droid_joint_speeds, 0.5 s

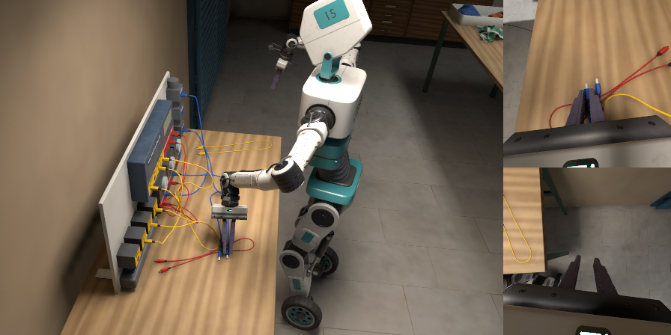R joints 132 90 -126 114 -92 81 -161, 415 -439 191, 25 2 -97, 10 -100 0, 32. L joints 70 92 -106 116 53 -84 147, 239 576 19, -19 49 -85, 93 36 1, 12. Torso joints 387. Base. Camera -196 1679 1274, 25 -76 -59, -93 -35 6

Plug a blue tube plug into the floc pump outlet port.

[0.00, 0.00, 0.00, 0.00, 0.00, 0.00, 0.00, 0.75, -0.01, 0.00, 0.00, -0.02, 0.00, 0.02, -0.01, 0.79, 0.000, 0.000, 0.000, 0.000]
